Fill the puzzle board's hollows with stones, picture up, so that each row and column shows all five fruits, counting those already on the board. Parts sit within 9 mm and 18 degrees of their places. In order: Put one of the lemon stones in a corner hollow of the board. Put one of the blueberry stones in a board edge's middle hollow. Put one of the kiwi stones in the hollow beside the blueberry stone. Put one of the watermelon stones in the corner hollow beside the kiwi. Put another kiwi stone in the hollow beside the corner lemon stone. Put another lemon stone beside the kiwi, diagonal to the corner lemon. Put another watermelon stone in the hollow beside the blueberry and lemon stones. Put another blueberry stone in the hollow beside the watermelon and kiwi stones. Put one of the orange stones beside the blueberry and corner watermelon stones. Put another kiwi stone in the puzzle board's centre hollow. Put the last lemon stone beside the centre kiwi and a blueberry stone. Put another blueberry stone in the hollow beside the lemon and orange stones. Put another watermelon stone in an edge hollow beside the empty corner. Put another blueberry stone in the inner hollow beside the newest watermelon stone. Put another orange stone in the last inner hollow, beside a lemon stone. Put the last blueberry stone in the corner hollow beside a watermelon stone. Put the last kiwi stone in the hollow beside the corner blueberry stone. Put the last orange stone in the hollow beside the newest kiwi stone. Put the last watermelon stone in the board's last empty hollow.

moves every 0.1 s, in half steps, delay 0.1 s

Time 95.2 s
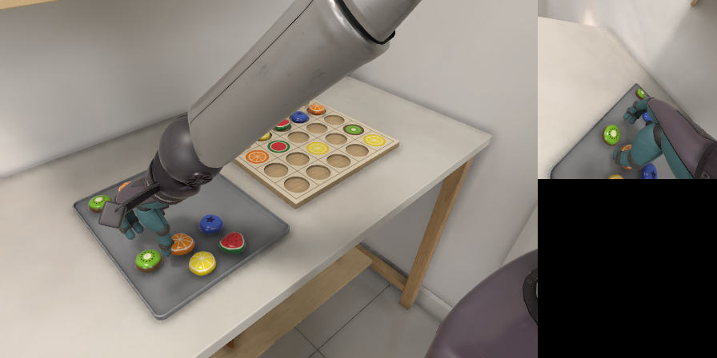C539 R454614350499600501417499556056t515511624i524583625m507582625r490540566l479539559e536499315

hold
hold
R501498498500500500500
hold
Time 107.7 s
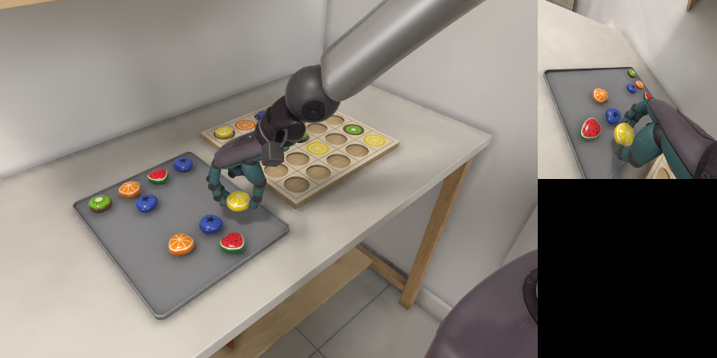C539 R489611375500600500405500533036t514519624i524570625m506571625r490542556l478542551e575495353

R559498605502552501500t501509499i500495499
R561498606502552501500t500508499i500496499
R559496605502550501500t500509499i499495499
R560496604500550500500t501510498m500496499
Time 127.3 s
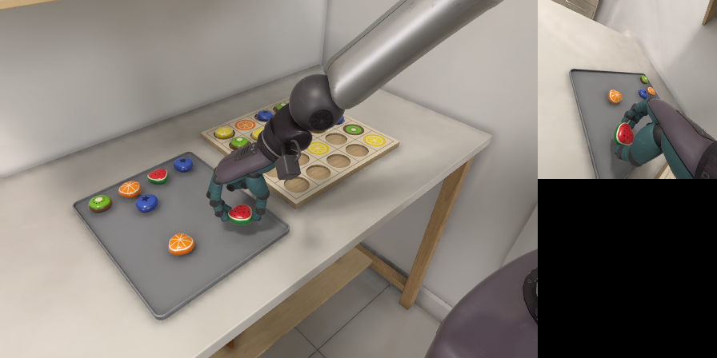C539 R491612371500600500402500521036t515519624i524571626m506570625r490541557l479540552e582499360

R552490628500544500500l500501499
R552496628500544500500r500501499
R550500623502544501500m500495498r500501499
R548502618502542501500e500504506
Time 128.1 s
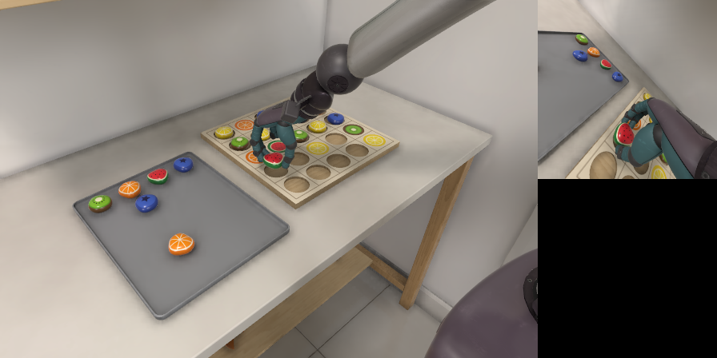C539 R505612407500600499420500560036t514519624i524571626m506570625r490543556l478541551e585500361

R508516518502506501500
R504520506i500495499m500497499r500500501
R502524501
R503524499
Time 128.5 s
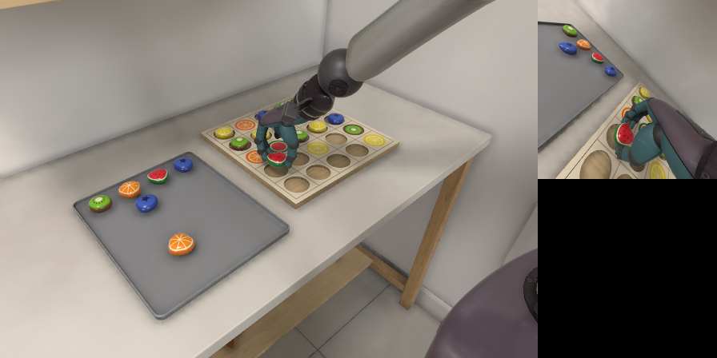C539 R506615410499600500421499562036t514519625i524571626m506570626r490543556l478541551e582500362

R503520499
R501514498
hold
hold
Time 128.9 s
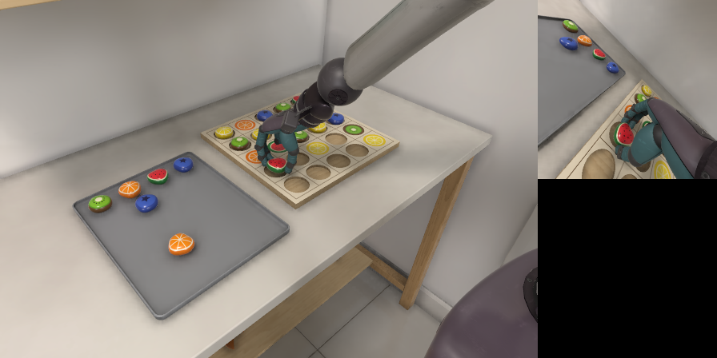C539 R506619410499600500421499562036t514519625i524571626m506570626r490543556l478541551e578501362

hold
hold
Rt501505499i499497499m500498499
R503494499t501500500i500499500m500499500
R503488499t500498500i500502500m500502500
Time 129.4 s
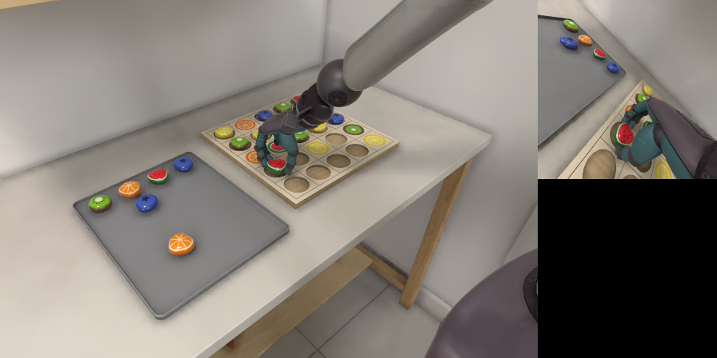C539 R506619410499600500421499562037t514518625i524571626m506570625r490543556l478541551e578501362

R499478497500498500500t500496500i500504500m500505500
R478468489500492500500t500491500i500512500m500513500r500499502l500499501
R456460480500482500500t500494500i500510500r500498504l501497503
R425464468500470500500m500507500r500499503l500498505
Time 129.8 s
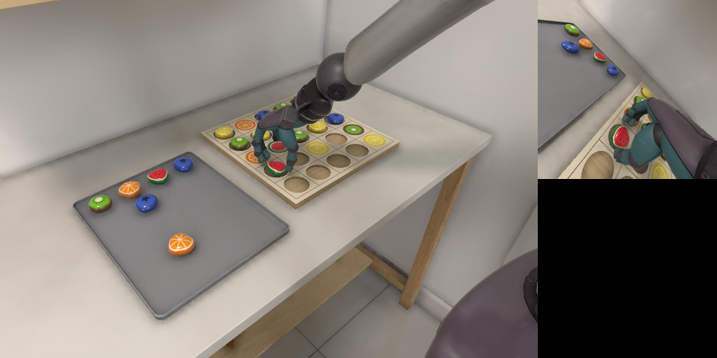C539 R503614408500600500419499559056t515511625i524581626m506581626r490542559l478540552e582501363

R404472460500460500500i499501500r500497504
R389482454500454500500t500501500r500499505l500500502
R384488451500452500500l501500502
R382492451500452500500m500499500r500501503e471586566
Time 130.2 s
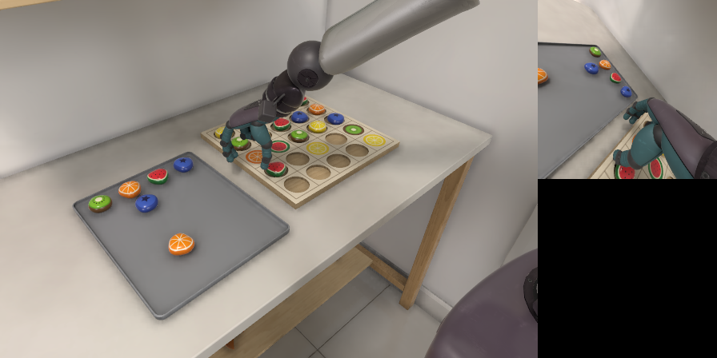C539 R486611402500600500408500538057t514511625i523583626m506583626r490540564l478539556e583510372

R382496451499452502500l500500502e460592562
R382498451499452502500l500500502e447596556
R382500451499452502500e434598547
R383502449499452502500e421598535
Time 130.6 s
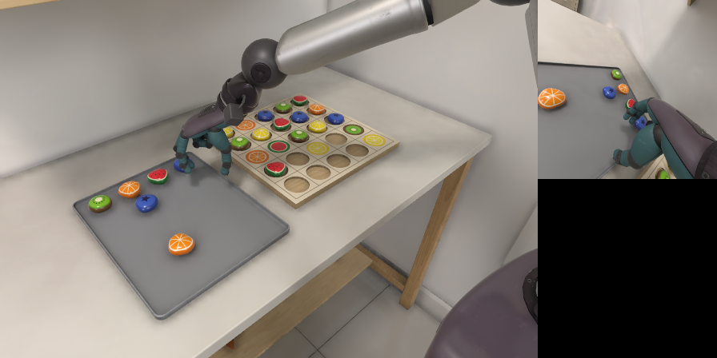C539 R467611394500600500401500512056t514511625i523582626m506582626r490540566l479539559e575524381

R384506450499454502500l500500501e413598523
R396510454502458501500e411590512
R410514460502464501500e415580503
R436518472502474501500e436562498
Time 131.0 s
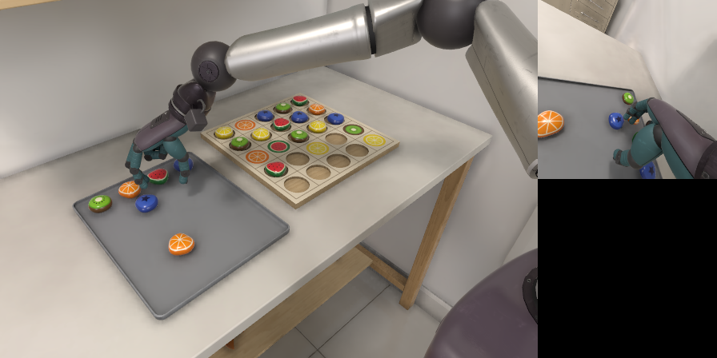C539 R451612387500600500401500490056t514511625i523582626m506582626r490540566l478539560e565536384

R460520482499484502500e458542496
R482514491499492502500e479524498
hold
hold
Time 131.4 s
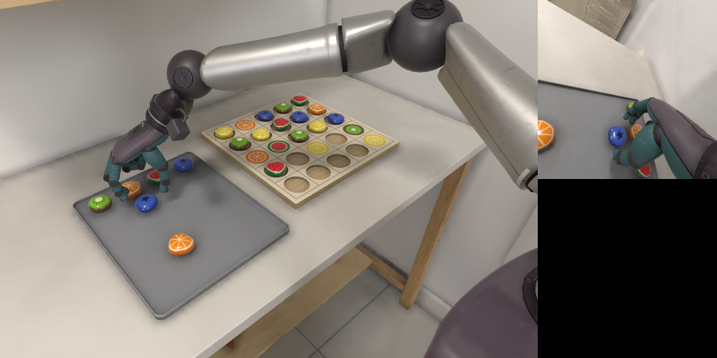C539 R443615384500600500402500480056t514511625i523582626m506582626r490540566l478539560e556544383

hold
R501518498
R501536498
R501544498
R501534498
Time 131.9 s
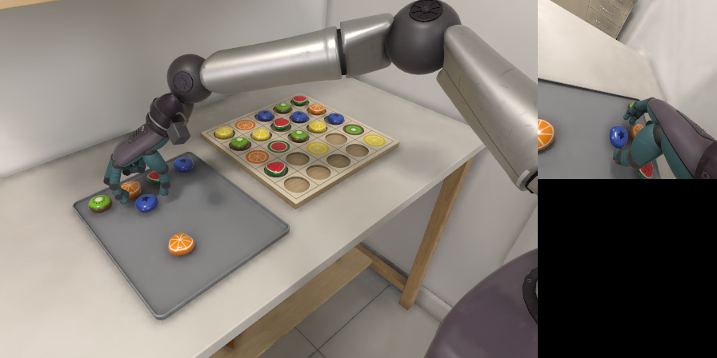C539 R443619384500600500402500480056t514511625i523582626m506582626r490540566l478539560e555546384

R503520499
hold
R503502499
Rt501500500
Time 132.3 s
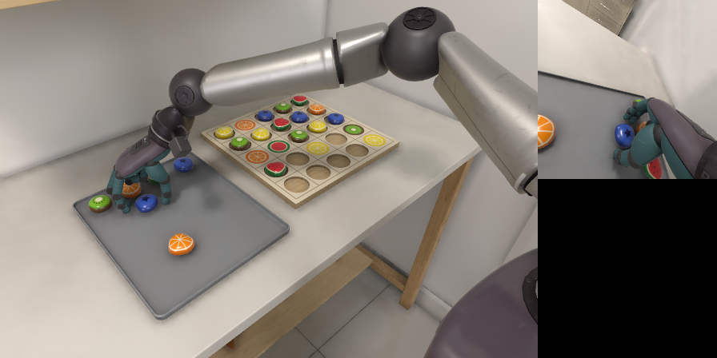C539 R443622384499600500402499480056t514512625i523582626m506582626r490540566l478539560e555548384

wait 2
Rt501511500i500489500m500488500
hold
Rt500511500i500489500m500492500
Rt500504499i500494499m500496499
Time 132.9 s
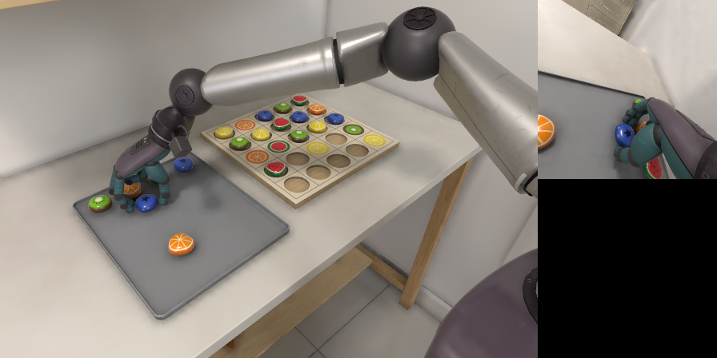C539 R443622384500600500402500480041t515517625i523574626m506573626r490540566l478539560e555548384

Rt500502499i500498499m500497499
Rt500507499i500497499m500495499r500500498l501500498
Rt501512498i500496499m500494498r500500497
Rl501501497
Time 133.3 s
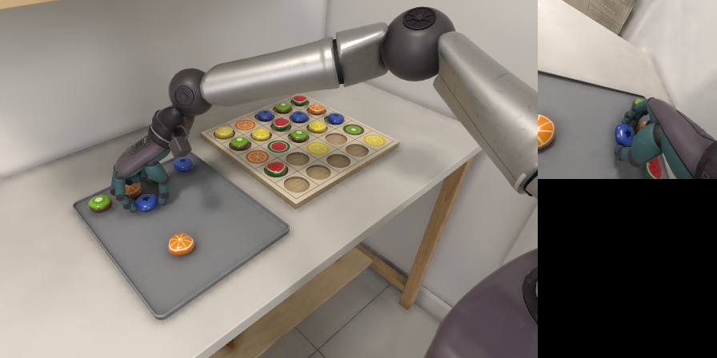C539 R443622384500600500402500480038t515518624i524570625m506571625r490540565l479539559e555548384

R503494499t501513498i499495499m500493498r500500497
R501484498r500500497l501500498
R509466504500502500500l500500498
R525446512500508500500t500509499i500497500m500495499r500500497l500500498
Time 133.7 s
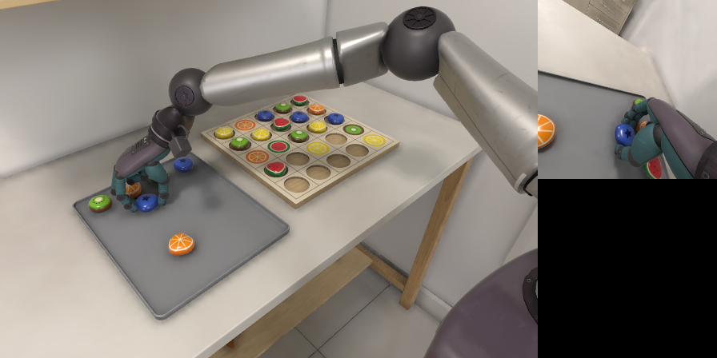C539 R443621384500600500402500480036t515519624i523569625m506570625r491540561l479539556e555546384

R554438526500518500500l500500498
R587444541499532502500r499501497l500501498e584424506
R612460553500540500500l500501498e601416500
R627476559500546500500t501510498i499496499m500494498e604414492
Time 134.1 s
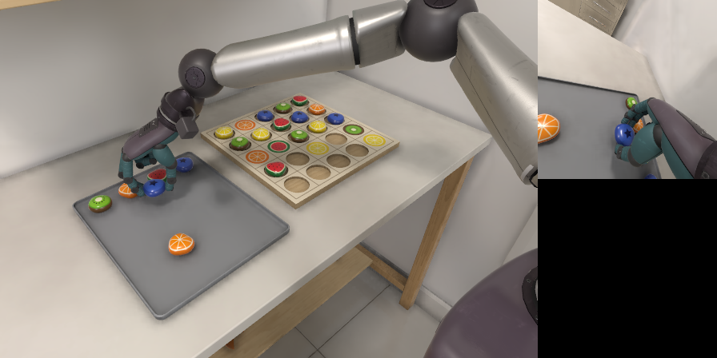C539 R450613387500600500401500488036t515519625i524569626m506571626r490540558l479540553e562539384

R631488561500548500500t501512498i499495499m500493498r500501499l500501499e596414480
R633494562500548500500l500501499
R633498562500548500500r500501499
R633498562500548500500t501511498r500501499
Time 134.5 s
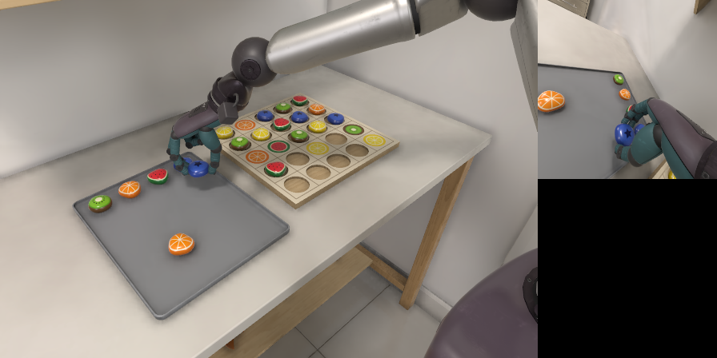C539 R473611398499600500402499518036t515519624i524569626m507570625r490542557l478542552e582521380

R633500562500548500500t500508498i500497499m500495498r500501499
R633500562500548500500
R631500561500548500500t500509499r500501500e540440449
R627502559501546498500m499495499
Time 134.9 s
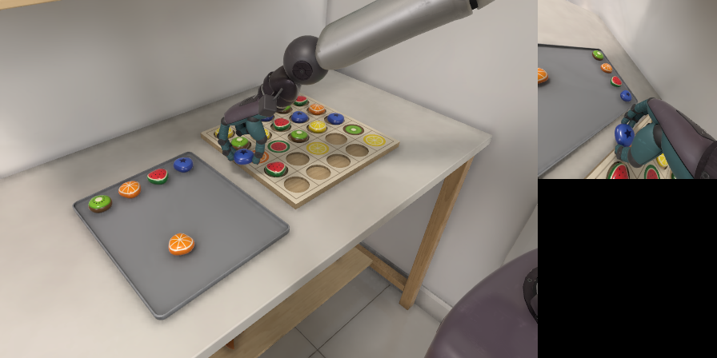C539 R494611408499600500410499543036t515519624i524569625m507570625r490543556l478542551e590509371

R618504556501542498500
R602508547501536498500
R578510536500528500500
R553512523500520500500
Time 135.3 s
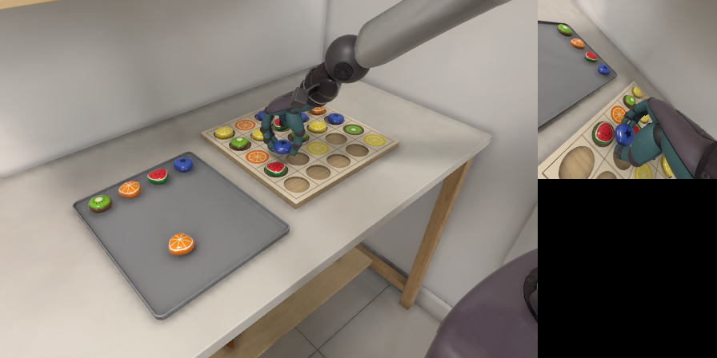C539 R511612417499600500421499561036t515519624i524569625m506570625r490543556l478542551e593503366

R532516513
R515520506
R506524502
R503526499
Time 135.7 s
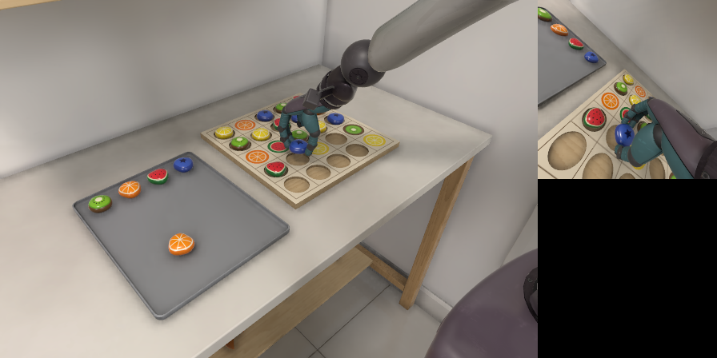C539 R518614420499600500427499568036t515519624i524569625m506570625r490543556l478542551e592502364

R501522498
R499516497
R501510498
hold
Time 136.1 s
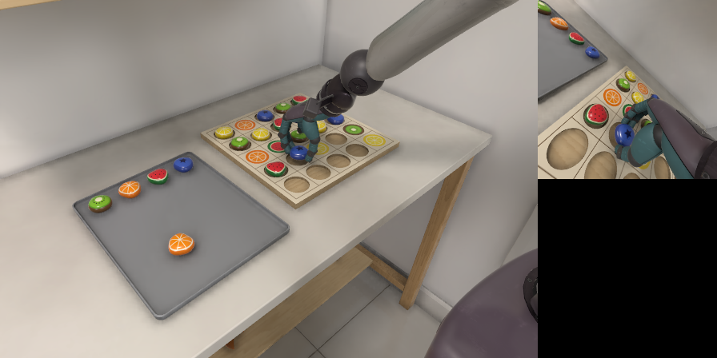C539 R518618420499600500427499568036t515519624i524569625m506570625r490543556l478542551e588503365

hold
hold
Rt501507499i499498500m500496499
R501494498t500502500i500499500m500499500
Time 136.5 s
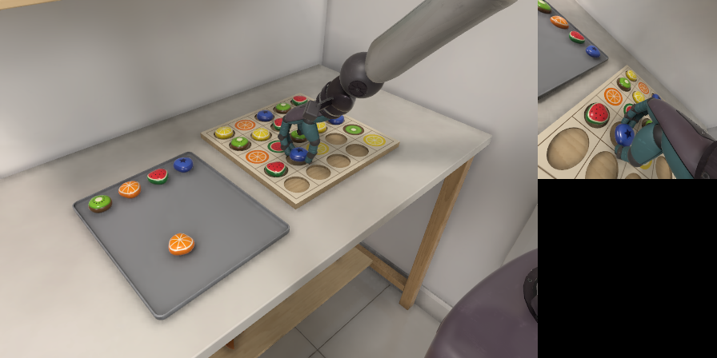C539 R518619420500600500427499568036t515519624i524569625m506570625r490543556l478542551e588503365

R501486498t500499500i500501500m500501500
R497478497t500497500i500503500m500503500
R486468481t500495500i500505500m500505500
R471460465500496500500t500492500i500511500m500511500r500498503l501498502
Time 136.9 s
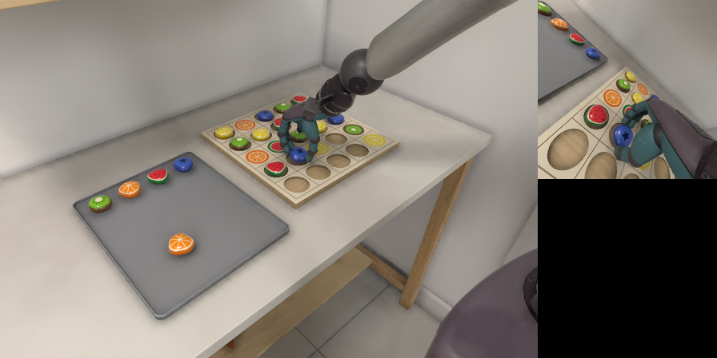C539 R517616419499600500427499568043t515516625i524572625m506574626r490543556l478542551e589502364

R448462436500492500500t500495500m500509500r500497504l501497503
R430470416500490500500r500498506l500498505
R416482402500488500500
R412488396500488500500i500501500l500500503
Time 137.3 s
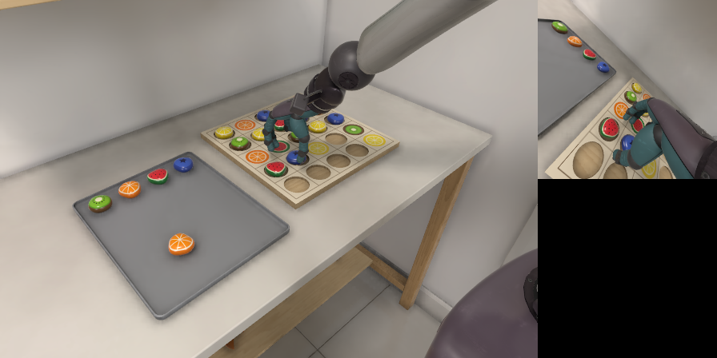C539 R507611408499600501424499565056t515511625i524581625m506583626r490540562l478539556e582496357

R411494393500488500500t500501500r500500502
R411496393500488500500r500500502l501500502
R410498395500488500500r500500502
R410498395500488500500r500500502l500500502e428494443
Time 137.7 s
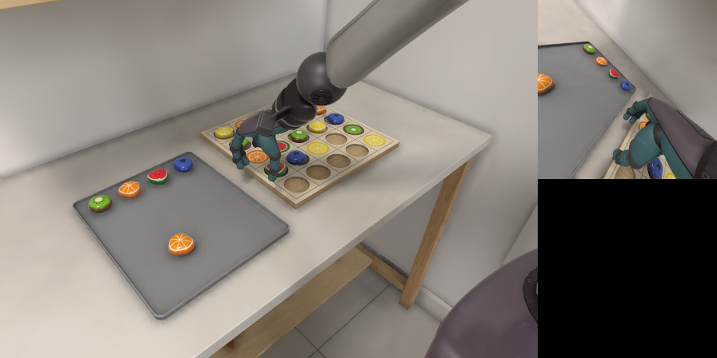C539 R494611393500600500420499560056t515512625i524582625m506583626r490540564l479539558e571493349

R410498395500486500500l500500501e433498445
R412500396500486500500
R412502396500488500500
R416506398500488500500
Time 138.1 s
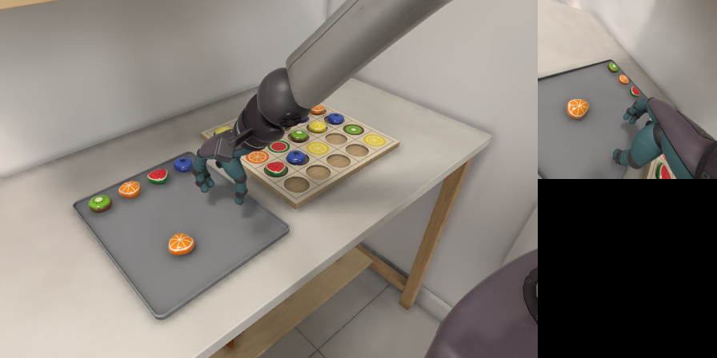C539 R479611376500600500416500554056t515512625i524582625m506583626r490540566l479539559e559493340

R423510407499490502500
R435514420499490502500
R454518443
R472518463500496500500
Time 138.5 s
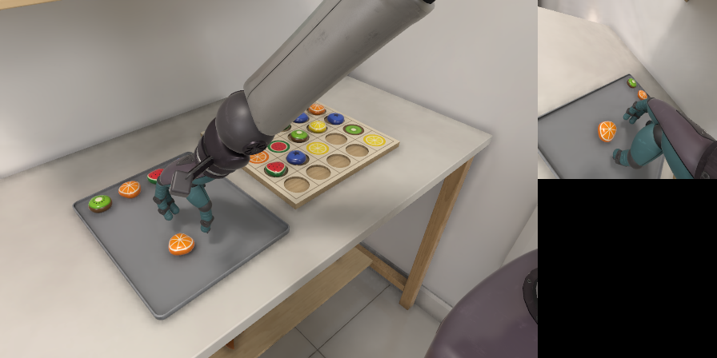C539 R466613360500600500412500548056t515512625i524582625m506583626r490540566l479539559e547495329

hold
hold
hold
R502500501
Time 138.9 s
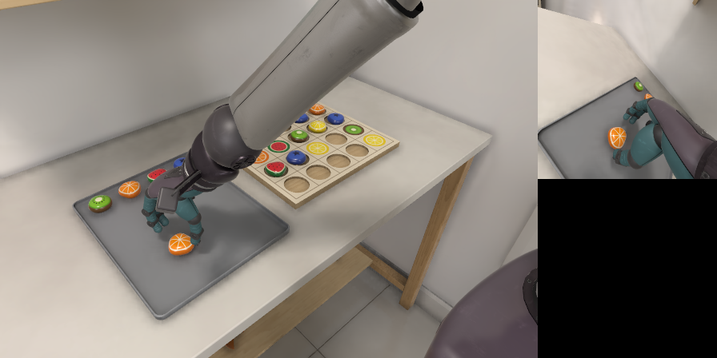C539 R464615358500600500412500548056t515512625i524582625m506583626r490540566l479539559e544496327

hold
hold
R503520499
R503538497
R503546497
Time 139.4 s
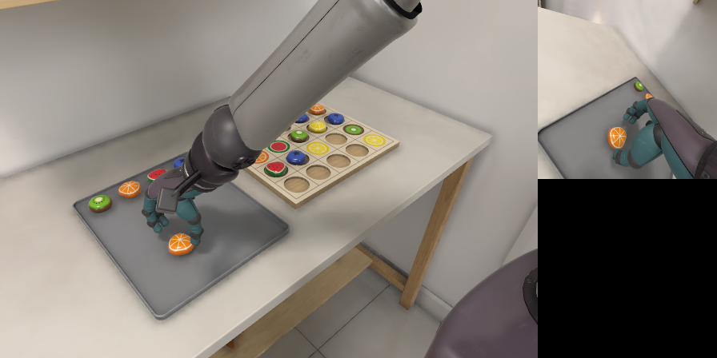C539 R464616358500600500412500548056t515512625i524582625m506583626r490540566l479539559e541497325

R503536499
R504520501
hold
R503502499
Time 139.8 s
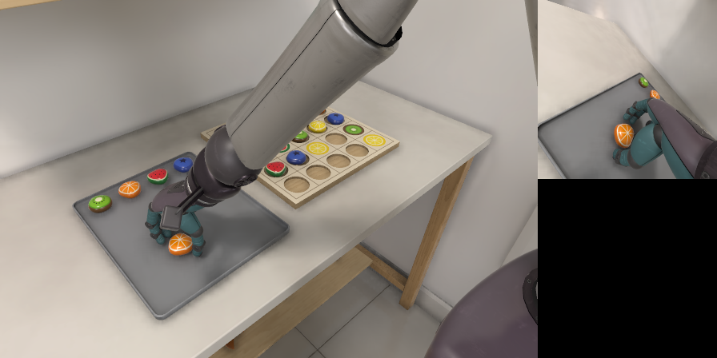C539 R464622358500600500412500548056t515512625i524582625m506582625r490540566l479539559e536500321

Rm501500500
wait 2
Rt500512500i500488500m500488500
hold
Ri500490500m500489500
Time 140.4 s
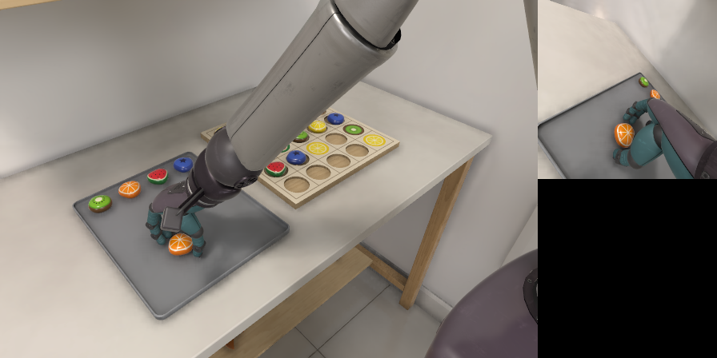C539 R464622358500600500412500548046t515515625i524575626m507576626r490540566l479539559e537500322

Rt500501500i500499500m500499500
Rt500504499i500499500m500498499
Rt500509498i499497499m500497498r500500497l501500498
Rt501512498i499495499m500495499
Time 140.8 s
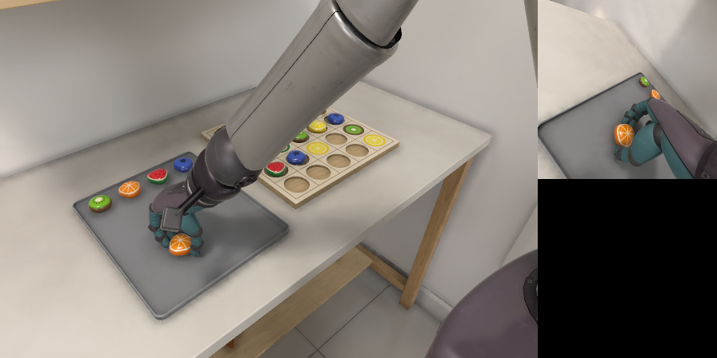C539 R464622358500600500412500548039t515518625i524571626m507572625r490540565l479539559e537500322

Rm500495499r500500497l501500497
R502496501t501512498i500494499m499494499r500500497l501500497
R502484501m499493498
R510464508502502501500r500500497l500500498
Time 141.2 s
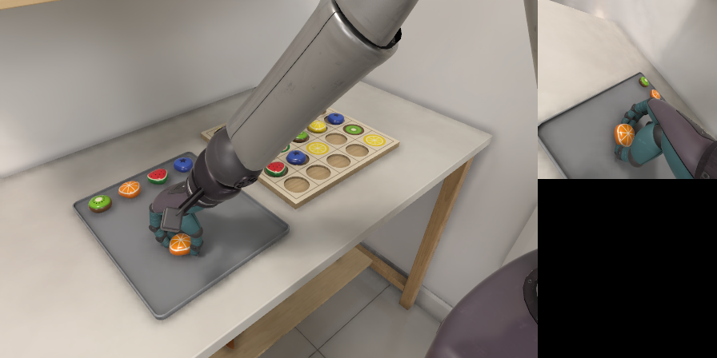C539 R464622358500600500412500548036t515519624i524569625m506571625r491540561l480539555e537500322

R523442522501508503500t500509499i499497500m500495499l500500498
R548436547500518500500r499500497l500501498
R574446575500530500500i499497499r499501498l500501498
R591464595500538500500t500510498i500495498
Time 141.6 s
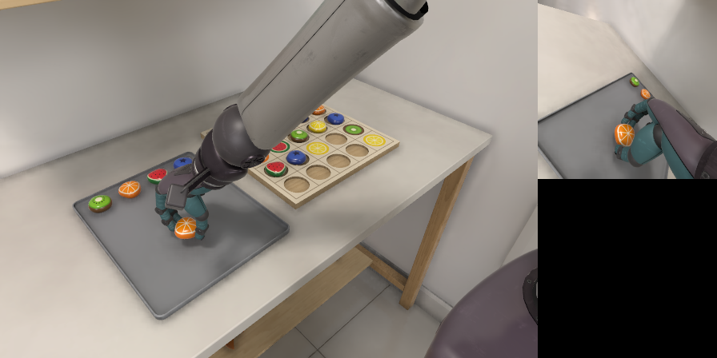C539 R468614363500600500415499553036t515519624i524569626m506571625r490540558l479540553e544496325

R601480603500542500500t500512498m500494498r500501499l500501499
R605488609500542500500r500501499l500501499e528488511
R607494610500542500500m500493498r500501499e522492515
R607496610500544500500t500510499i499496500m500494499r500501499l500501499e518496520
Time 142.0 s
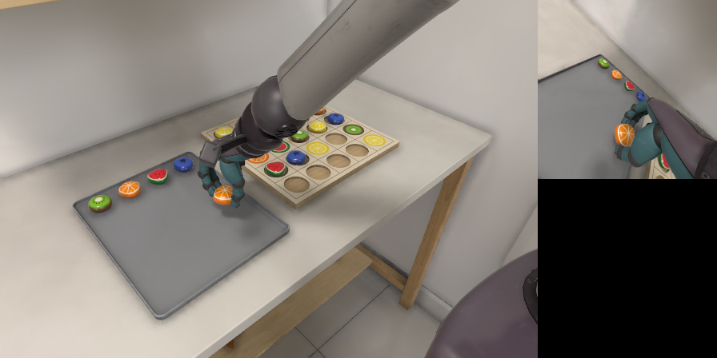C539 R484611379500600500429500571036t515519624i524569625m506571625r490541557l478541552e551492327

R607498610500544500500t500508499i499497500m500495499r500501499e514500523
R605498609500544500500e515502527
R607498610500544500500e515504534
R607498610500544500500e515506538
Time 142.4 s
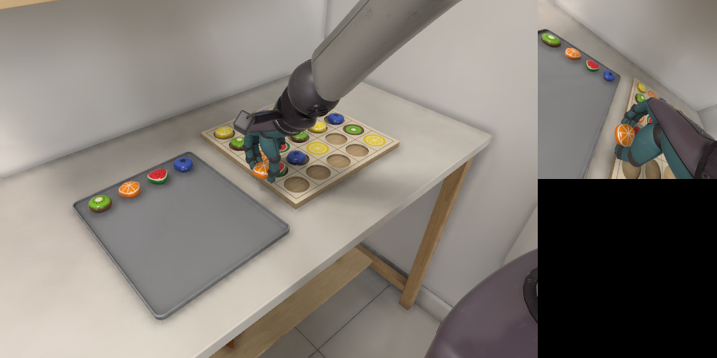C539 R501611397500600500449500586036t515519625i524569625m506571626r490542556l478542551e554491330

R607498610500544500500e517508543
R605498609502544501500e517512548
R605498609503544499500e520514551
R605500609501544498500e520518553
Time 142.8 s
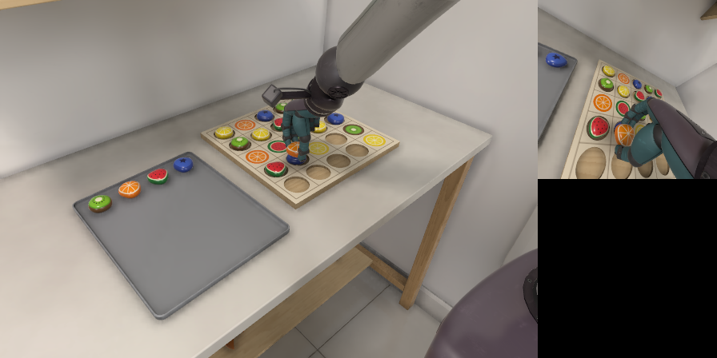C539 R518611415499600500471500596036t515519625i524569625m506571626r490542556l478542551e557492337

R604502606501542498500e518522557
R598504599500540500500
R586508586500534500500
R566510567502528501500
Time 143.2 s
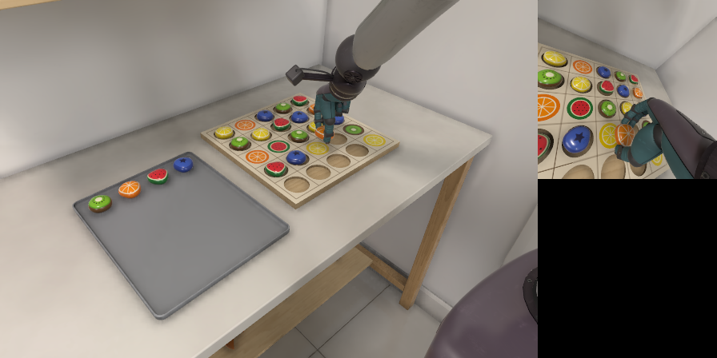C539 R536612434500600500497500600036t515519625i524569625m506571626r490542556l478542551e561496348

R545514544502518501500
R525516525
R513520510
R505524504500502500500
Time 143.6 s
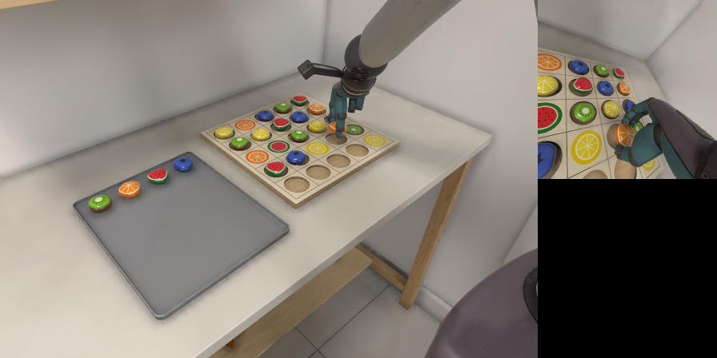C539 R542614440500600501505499600036t515519625i524569625m506571626r490542556l478542551e560499352

R502526501
R500522500
R501516498t499509498
R501510498
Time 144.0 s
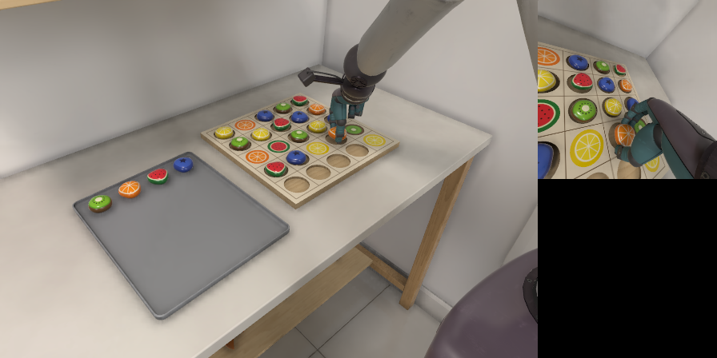C539 R542618440500600500506500600036t515519624i524569625m506571626r490542556l478542551e558502354

hold
hold
hold
Rt500506500i500498500m500496499
R501494498t500502500i500499500m500499500
